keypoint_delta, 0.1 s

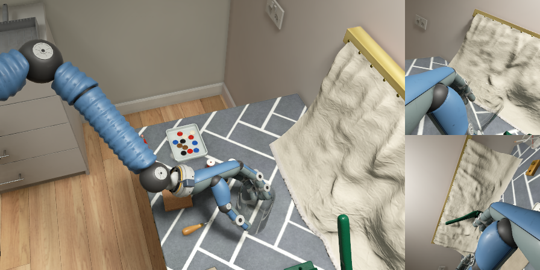R 41 781 105, 7 -7 99, 95 32 -4, 154, tips 26 -17 196, 37 167 199, 7 168 200, -22 168 194. L 173 980 540, 70 57 -44, -54 1 -84, 90, tips 25 -11 198, 36 -125 200, 7 -129 199, -22 -125 194. Camera 1094, 2 77 64, 100 -2 0

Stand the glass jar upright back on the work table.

R500500500500500499500499500 L505525488509497511493497486t502468498i501518497m500510498r500504500
